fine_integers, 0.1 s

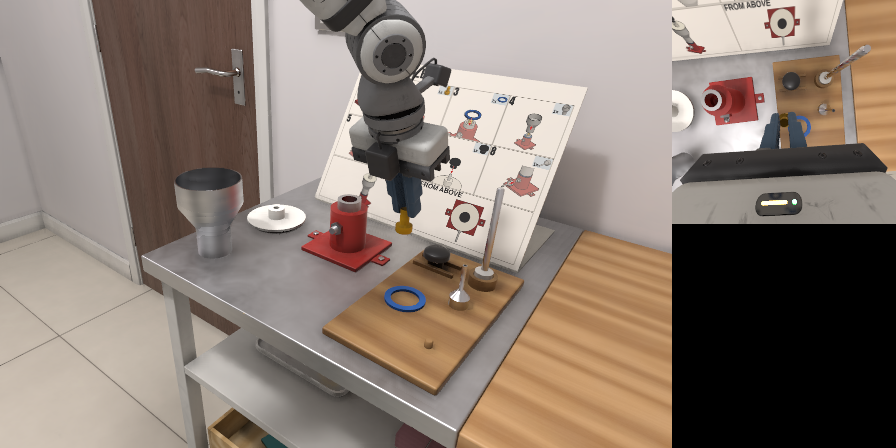R 697 136 984, 29 21 -93, 59 -81 0, 12. Camera 455 -395 1241, 24 86 -45, 97 -25 3
69742,13583,98448,-28358,-9277,-5308,1174

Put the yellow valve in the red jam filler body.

68342,18752,100346,-27773,-10291,-5220,39
